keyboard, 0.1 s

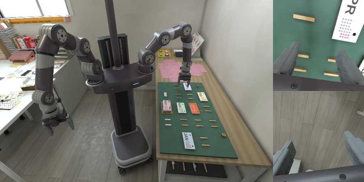R -425 587 477, 0 100 0, 94 0 33, 94. L 381 739 1051, 0 100 0, 99 0 -10, 72. Base. Camera 1621, -3 59 80, 100 5 0

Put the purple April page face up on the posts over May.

L> d14 f3 w17
